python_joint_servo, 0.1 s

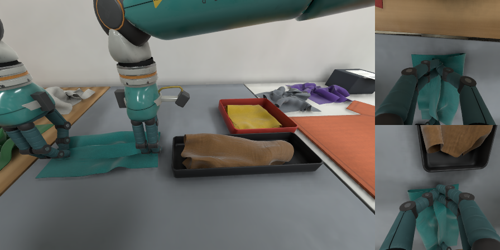R joints 85 14 -79 77 -100 82 76, 411 80 20, -5 0 -100, -100 -5 5, 0, tips 0 -6 146, 12 5 147, -12 5 147. L joints 77 73 -89 110 -95 65 58, 396 285 21, -4 -1 -100, 100 7 -4, 0, tips 0 7 146, 12 -4 147, -12 -5 147. Torso joints 481. Base. Head 0 38. Camera 194 0 249, 79 0 -62, 0 -100 0
right.servo_j([1.477, 0.253, -1.384, 1.339, -1.748, 1.422, 1.330])
right.gripper.move(0.000)
right.move_thumb(0.000, -0.006, 0.146)
right.move_index(0.012, 0.005, 0.147)
right.move_middle(-0.012, 0.005, 0.147)
left.servo_j([1.343, 1.269, -1.562, 1.924, -1.661, 1.138, 1.021])
left.gripper.move(0.000)
left.move_thumb(0.000, 0.007, 0.146)
left.move_index(0.012, -0.004, 0.147)
left.move_middle(-0.012, -0.005, 0.147)
torso.move(0.481)
base.move(0.000, 0.000, 0.000)
head.move(0.001, 0.663)

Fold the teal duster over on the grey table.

right.servo_j([1.476, 0.257, -1.388, 1.358, -1.759, 1.419, 1.348])
right.move_thumb(0.000, -0.013, 0.144)
right.move_index(0.012, 0.014, 0.146)
right.move_middle(-0.012, 0.013, 0.146)
left.servo_j([1.340, 1.276, -1.563, 1.940, -1.678, 1.130, 1.035])
left.move_thumb(0.000, 0.013, 0.144)
left.move_index(0.012, -0.013, 0.146)
left.move_middle(-0.012, -0.013, 0.146)
